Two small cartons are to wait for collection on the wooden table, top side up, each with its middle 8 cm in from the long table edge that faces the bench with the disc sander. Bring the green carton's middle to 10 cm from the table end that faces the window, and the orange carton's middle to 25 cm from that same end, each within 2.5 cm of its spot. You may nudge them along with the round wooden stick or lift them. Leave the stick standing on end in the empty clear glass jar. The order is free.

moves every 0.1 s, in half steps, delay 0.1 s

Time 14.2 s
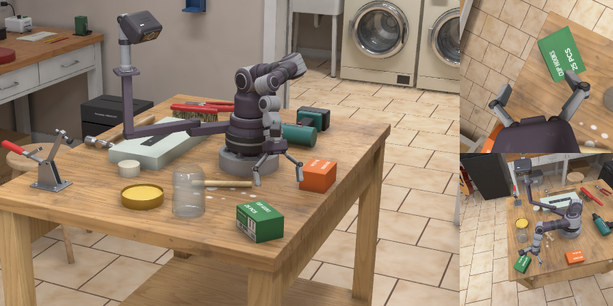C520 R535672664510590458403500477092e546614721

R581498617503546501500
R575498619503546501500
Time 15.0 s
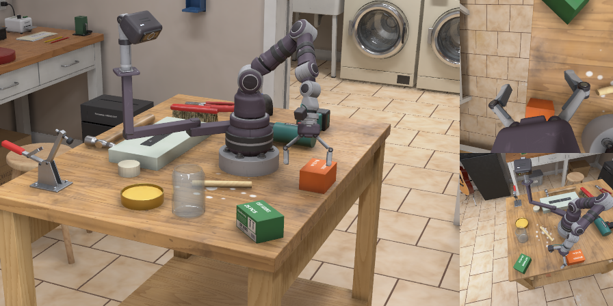C520 R550671689496591458401500511092e550601746

R517500532500510500500e475478505
R516500530500512500500e478480503
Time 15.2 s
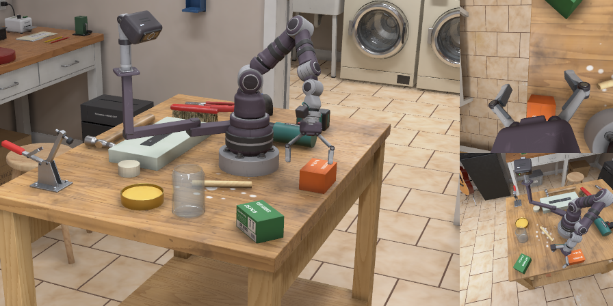C520 R552671692494591459401500514092e546597747

R521498551501518502500e473478507
R531498580501528502500e469476512
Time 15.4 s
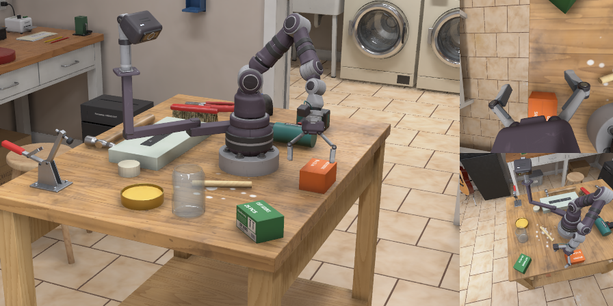C520 R553671694493591459401500517092e545596747

R538496608500536500500e470478516
R539494619500540500500e480486516
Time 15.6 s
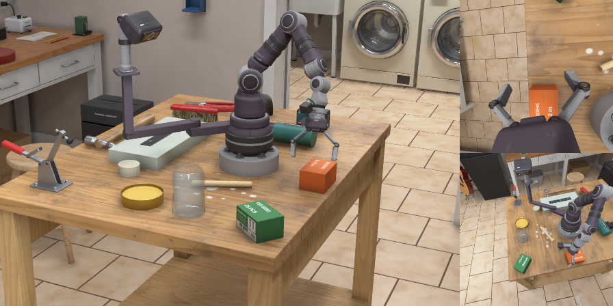C520 R556671703488591460404500527092e542594749

R532494614500538500500e489492515
R525496597502532499500e498498511
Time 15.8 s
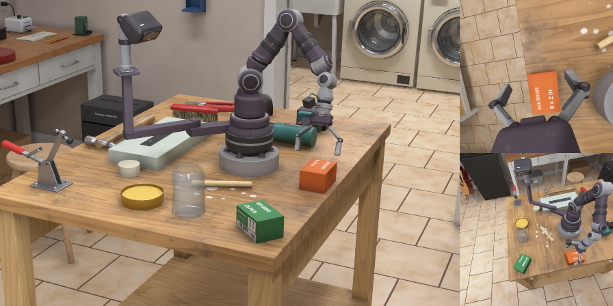C520 R559670713484591461407500538092e541593750

R518498568502522499500e501500509
R510500539e502502503
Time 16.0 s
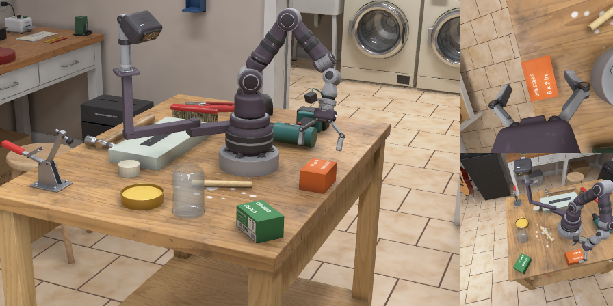C520 R561670719482591463410500545092e540593751

hold
hold
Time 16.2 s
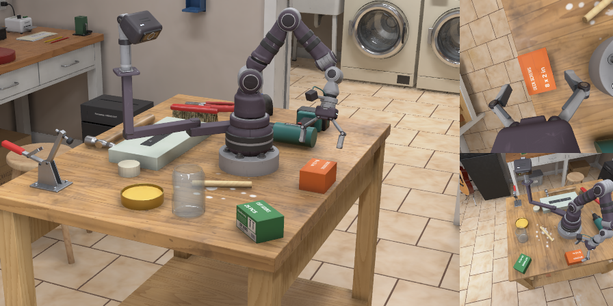C520 R561670721481591463411500546092e541593751

hold
hold
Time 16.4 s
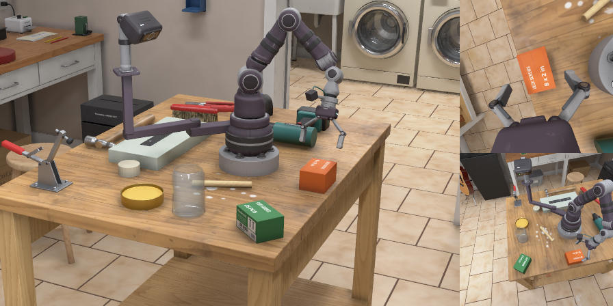C520 R561670721481591463411500546092e541593751

R498522494500498500500
R495544489500496500500
R491562484500494500500e533526474
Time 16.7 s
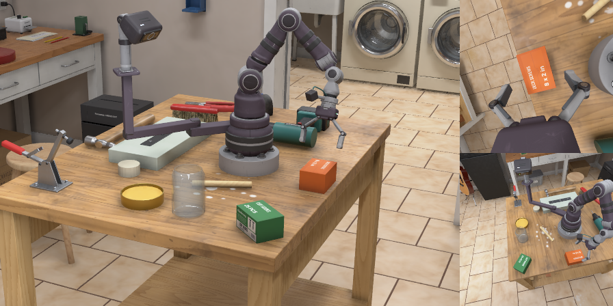C520 R561670721481591463411500546092e541593751

R491566484500492500500e536530468
R493564486e532532466
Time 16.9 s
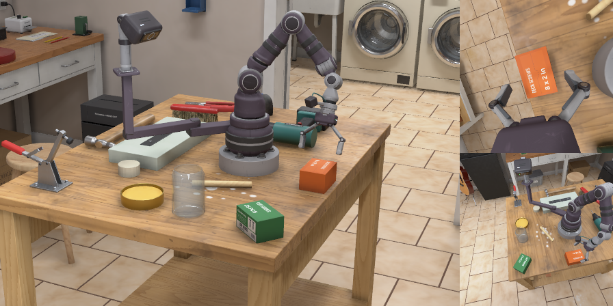C520 R561675720481591463411500545092e544595750

R496558491e531532471
R497552492e530532477
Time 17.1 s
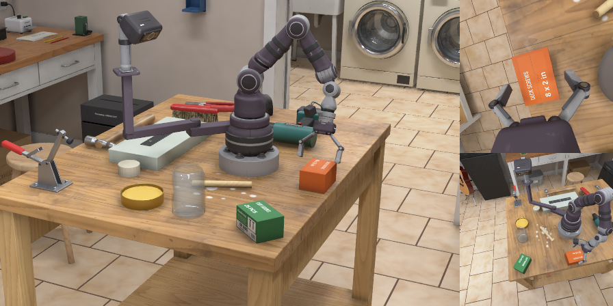C520 R560681719482591463410500543092e547598747

R498548494
R498534497
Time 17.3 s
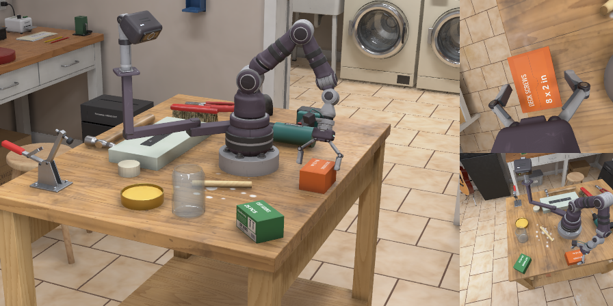C520 R560686718482591462410500543092e550602744

hold
hold
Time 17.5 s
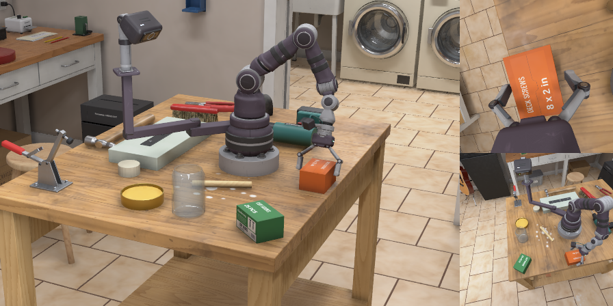C520 R560689717482591462410500543092e551603744

R500502500500498500460
R500500500500498500460
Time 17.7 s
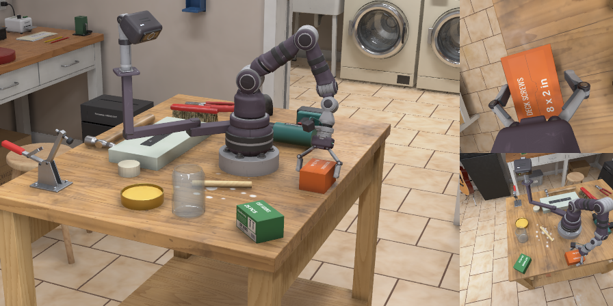C520 R560689717482591462410500543092e552603744

R500500500500500500460
hold
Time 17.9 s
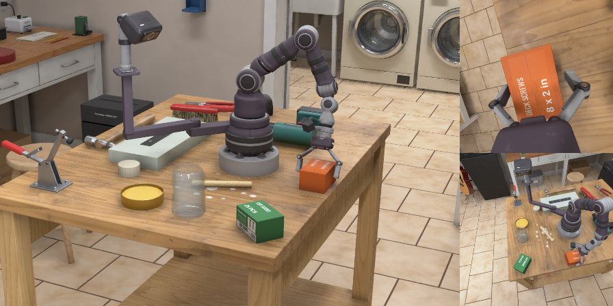C520 R560689717483591462409500542091e552603744

R500500500500500500460
R500500500500500500460
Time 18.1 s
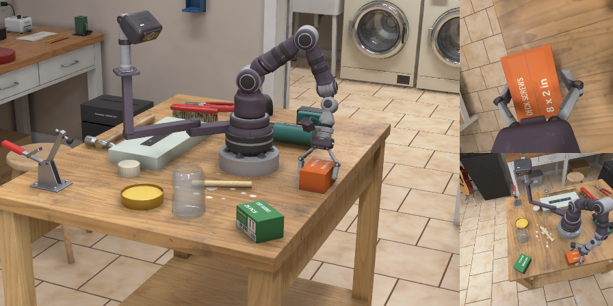C520 R560689717482591462409500542078e552603744

R500500500500500500460
R500500500500500500490
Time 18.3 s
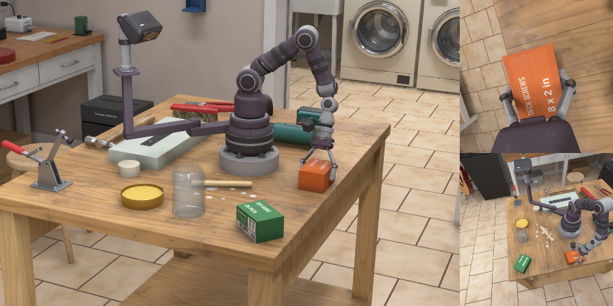C520 R560689717483591462409500542070e551603744

R500496500500500500490
R500474500500500500490
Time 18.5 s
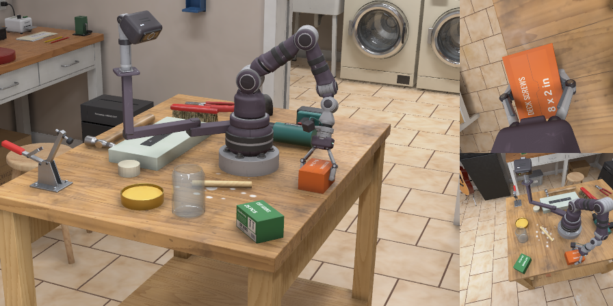C520 R560689717483591462409500542070e551603744

R500448500
R500430500
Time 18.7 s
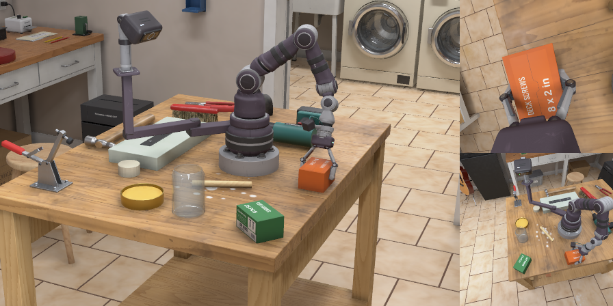C520 R560688717483591462409500542070e551603744

R500430500
R500448500
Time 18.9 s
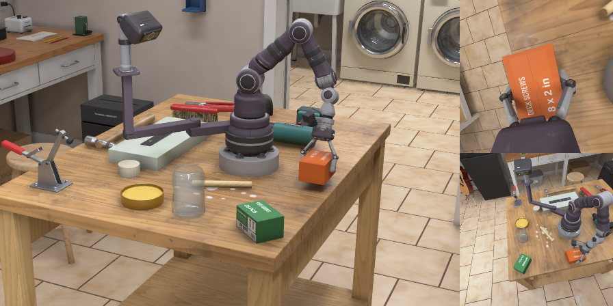C520 R560680718483591462409500542069e546597745

R500470500
hold
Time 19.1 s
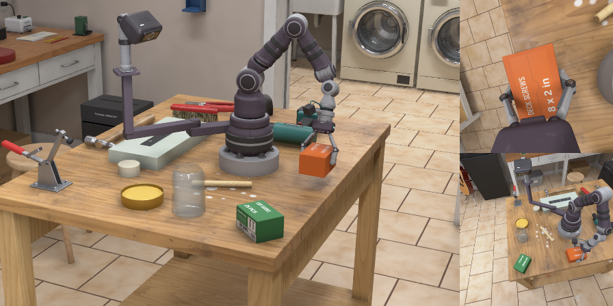C520 R560677718483591462409500542069e544595746

hold
hold
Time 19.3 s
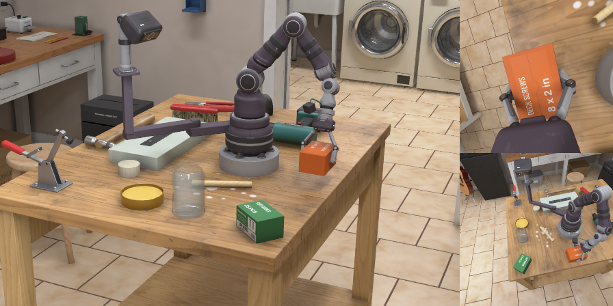C520 R560677718482591462409500542069e544595746

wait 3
R484498477
R469500451
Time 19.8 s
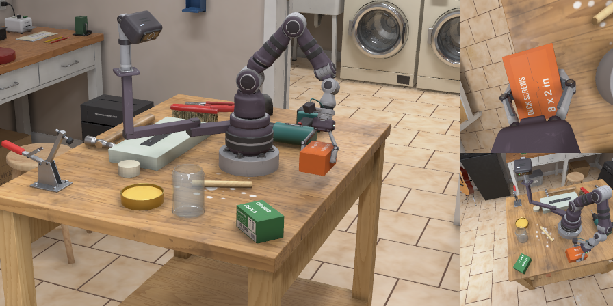C520 R559677717483591462409500542069e543595746

R447500420
R432502398
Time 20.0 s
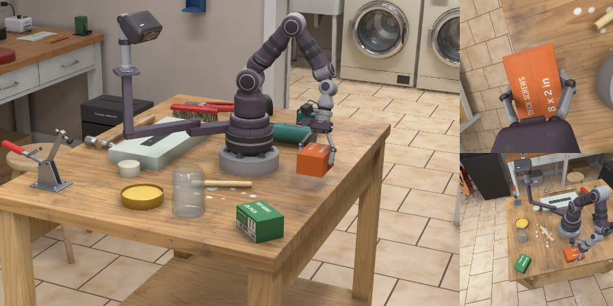C520 R556677711483591463409500542069e542595743

R422502384
R418502377
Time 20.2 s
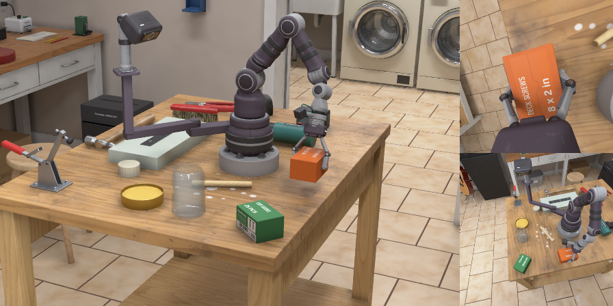C520 R550678702483591463409500542069e541595739

R416502375
R419506379
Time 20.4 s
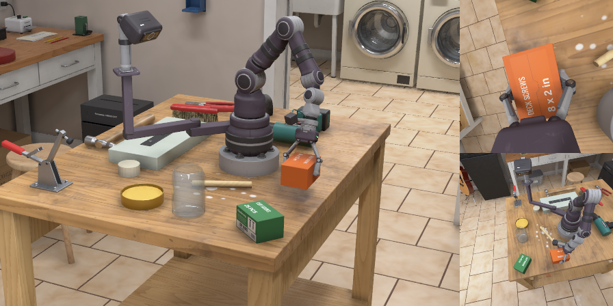C520 R543678692483591463409500542069e539596734

R433528403
R453550433
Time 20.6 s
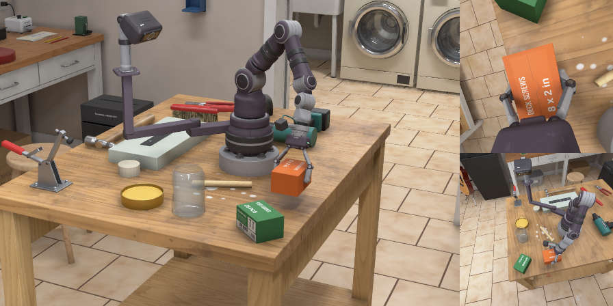C520 R537679683483591463409500542069e538598729

R475560464
R490556485500500500522
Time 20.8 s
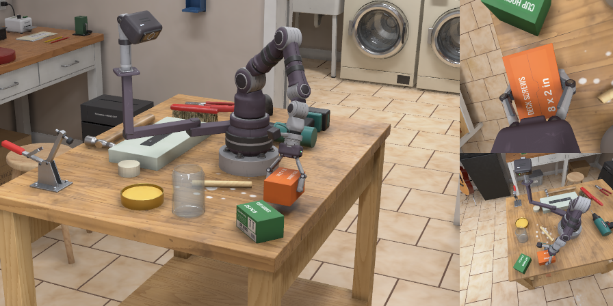C520 R535683680482591463409500542069e538600726

R497538495
hold
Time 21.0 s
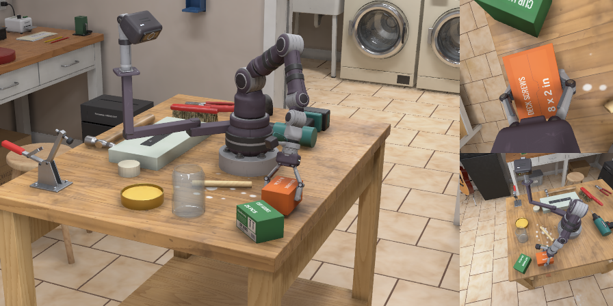C520 R534688679482591463409500542071e540605722

hold
hold
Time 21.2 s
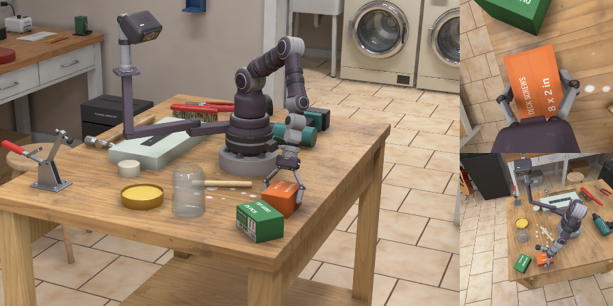C520 R534689679482591463409500542080e540606722

hold
hold
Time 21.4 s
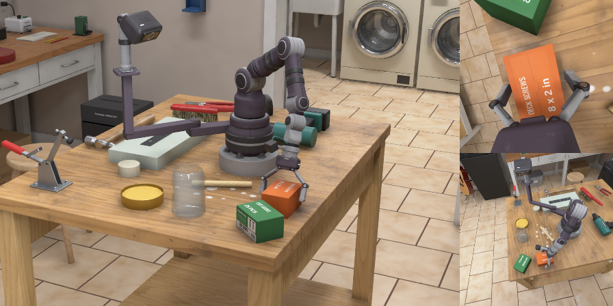C520 R534689679483591463409500542092e540606722

hold
R501476502
R502450506500500500460
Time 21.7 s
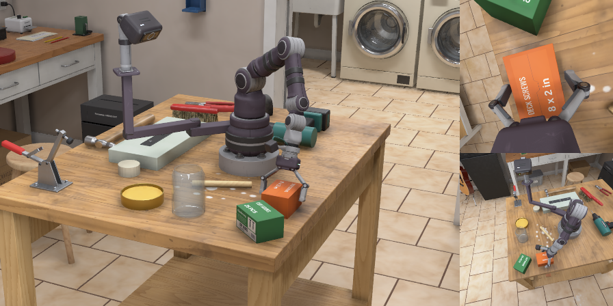C520 R534689679483591463409500542092e540605722

R499418513500506500460
R494404523500516500460
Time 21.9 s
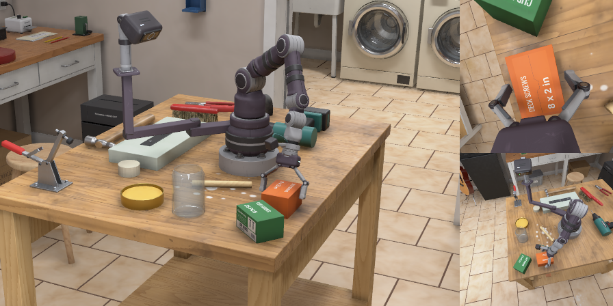C520 R534685679482591463410500543090e538601725

R480420545500540500460
R465450565498562501460
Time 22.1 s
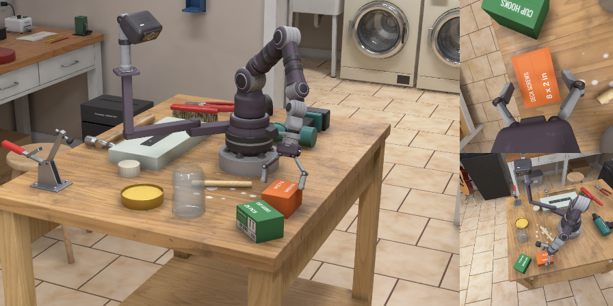C520 R534677681481591463411500546077e536596730

R452478579499580503468
R447492585499588503500
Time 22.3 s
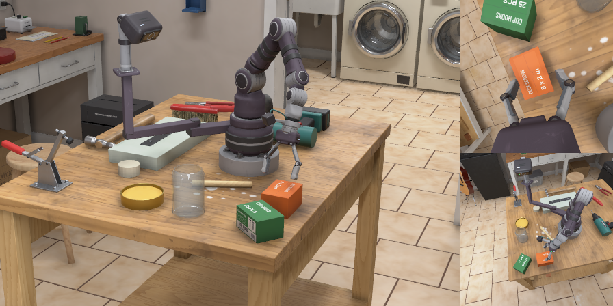C520 R532673685477591466418500557063e535595732

R445498586499590506500
R447500588499590506500
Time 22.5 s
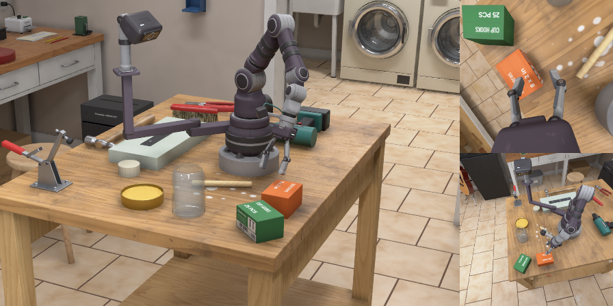C520 R527672693467591474438500578041e533593735

R448502587499588506500
R450502583499586506500
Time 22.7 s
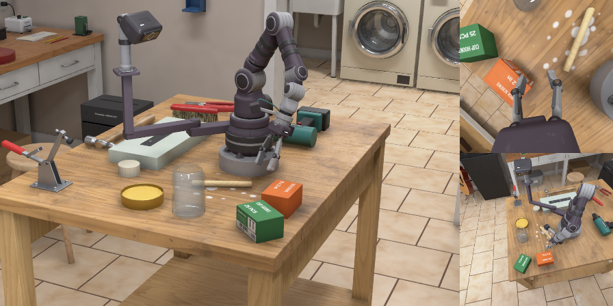C520 R524672699462590480453500588040e533592736

R457502571499574506500
R465500555501558504500
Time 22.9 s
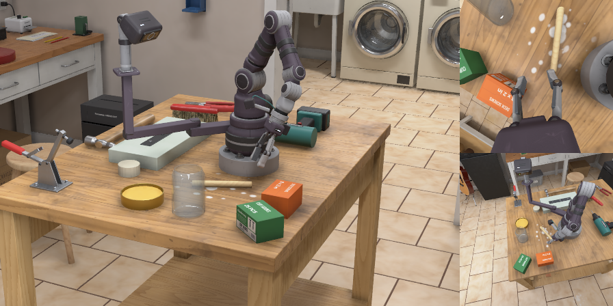C520 R520673705457590489475500597040e532591736

R479500536499538503500
hold
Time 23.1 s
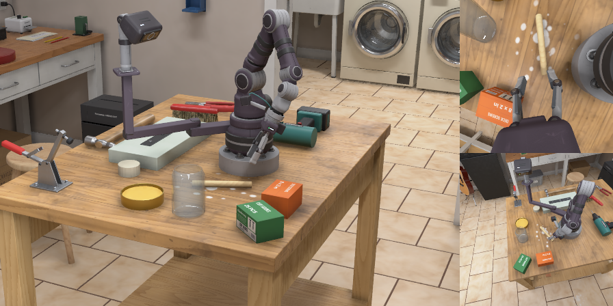C520 R516673711455589498496500600040e530591737

R496500508
hold
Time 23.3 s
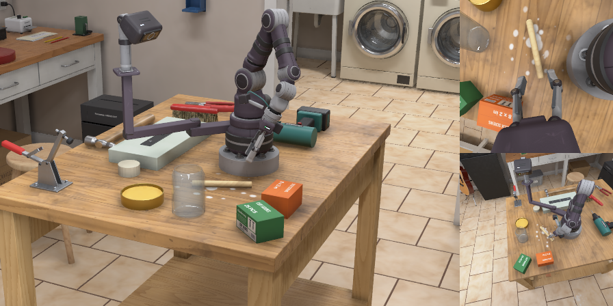C520 R515673713454589500502500600040e530591737

hold
hold
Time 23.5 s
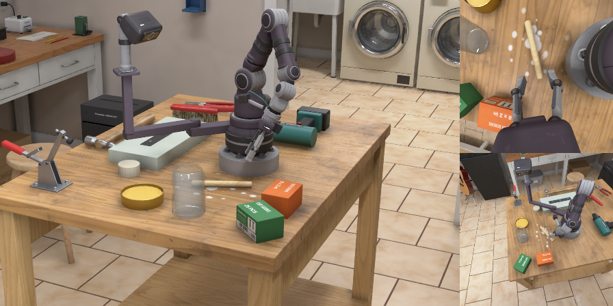C520 R515673713454589501502500600040e530591737

R494522499
R492544498
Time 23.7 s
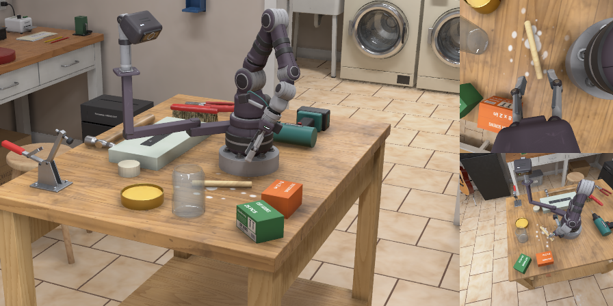C520 R515673713454589501502500600040e531591737

R489562498
R490566500
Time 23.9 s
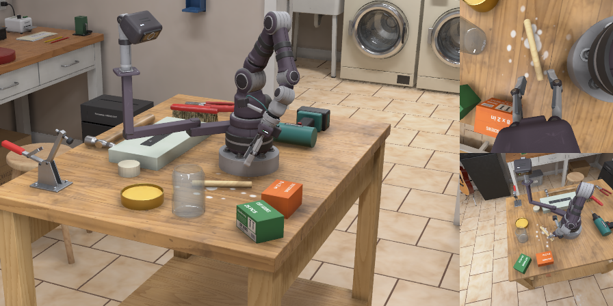C520 R514677713454589501502500600040e532592735

R490564500
R491558501
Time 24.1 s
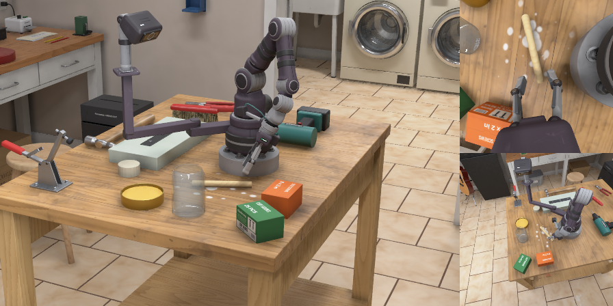C520 R513682713454589501502500600040e535595731

R491552501
R494546502
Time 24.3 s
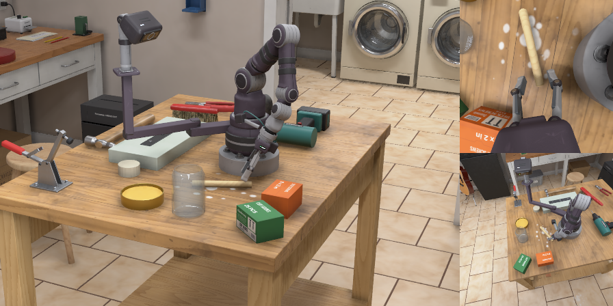C520 R512688713454589501502500600040e538600726

R496534501
hold
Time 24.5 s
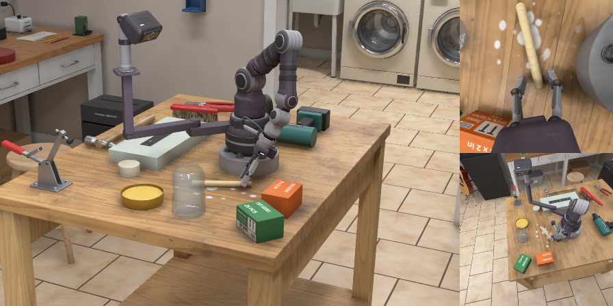C520 R512691713454589501502500600040e539603724

hold
R500502500502500499460
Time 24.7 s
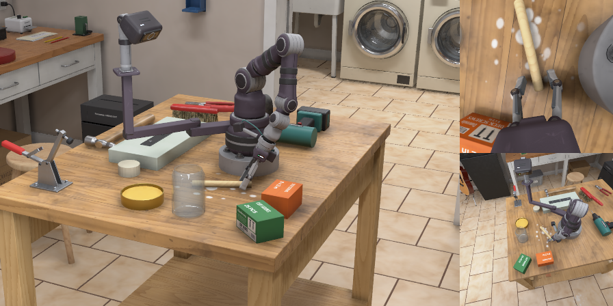C520 R512692713454589501502500600040e539604723

hold
hold
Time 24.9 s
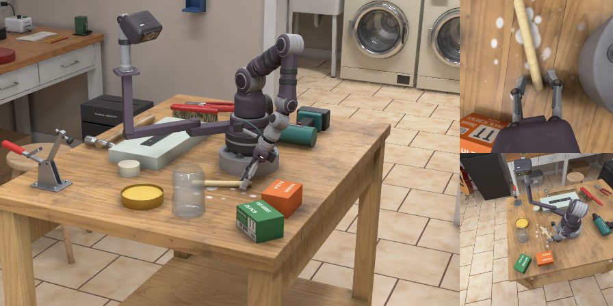C520 R512692713454589501502500600040e539604723

hold
hold
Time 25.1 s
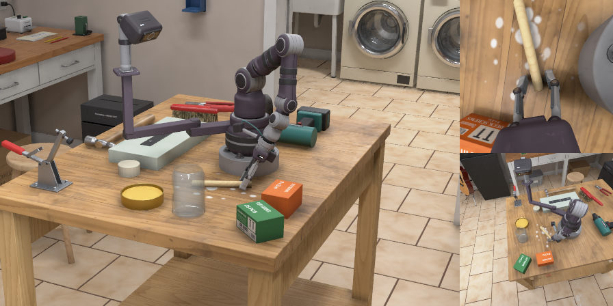C520 R512692713455589501502499600026e539604723

hold
hold
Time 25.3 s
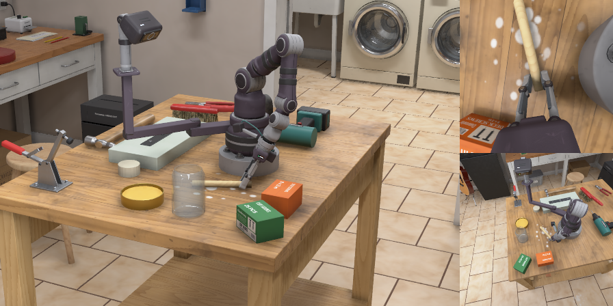C520 R512692713455589502502499600017e539604723

hold
R502496499
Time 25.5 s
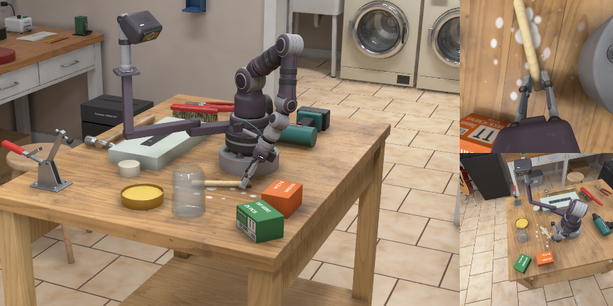C520 R512692713455589502502499600016e539604723

R502478499
R500458500
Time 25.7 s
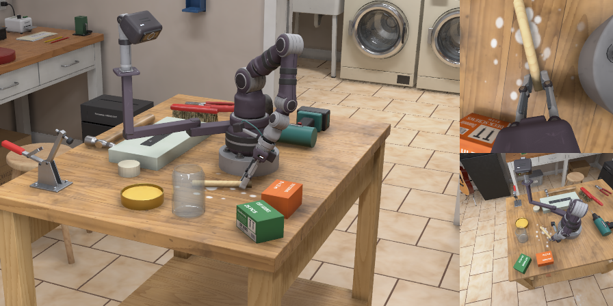C520 R512692713455589501502499600016e539604723

R500434500
R500420500498500501500
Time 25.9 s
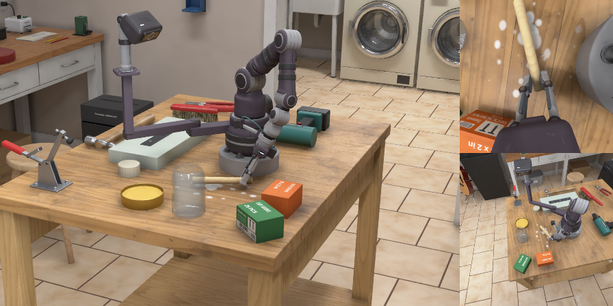C520 R512687713455589501502500600016e537599727

R500422500
R498434501
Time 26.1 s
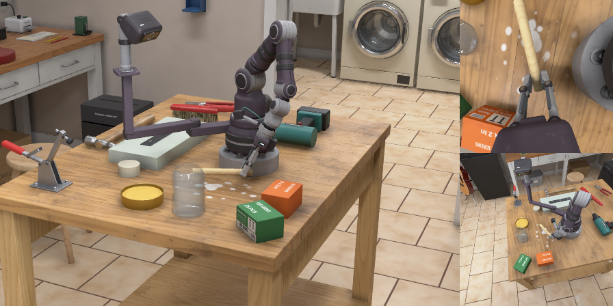C520 R512680713455589501502500600016e533594731

R498456501
hold
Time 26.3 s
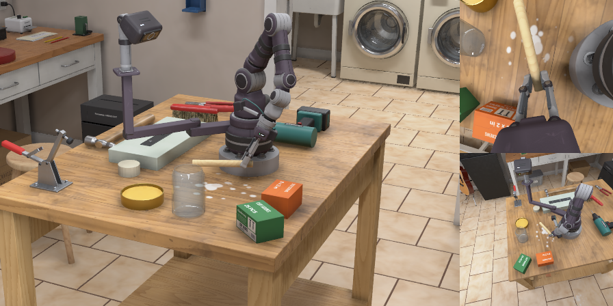C520 R512676713455589501502500600016e531592735

hold
hold
